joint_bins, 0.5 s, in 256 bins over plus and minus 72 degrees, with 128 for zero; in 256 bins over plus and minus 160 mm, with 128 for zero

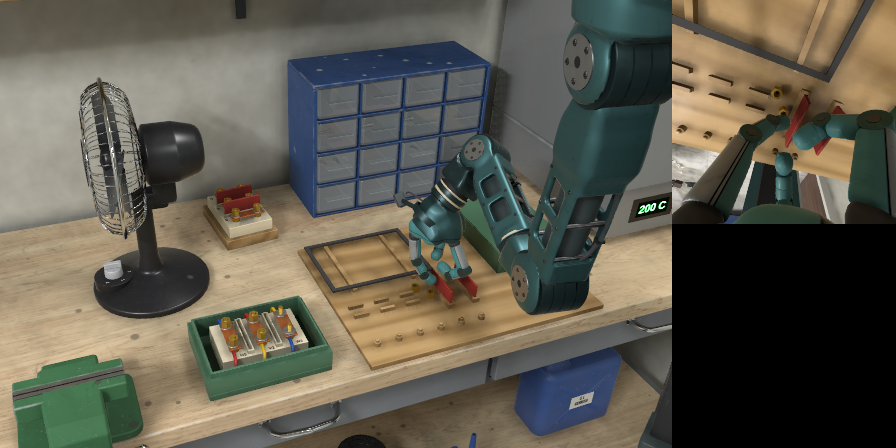R joints 43 3 109 42 -106 105, 356 -158 53, 0 0 -100, -69 -72 0, 10, tips 0 0 152, 17 10 113, -17 10 112. Torso joints 824. Base. Camera -112 836 833, 48 -70 -53, -82 -57 2

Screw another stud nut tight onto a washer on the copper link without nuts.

128 127 124 127 132 125 17 128 128 128 128 128 128 128 128 128 128 128 128 128
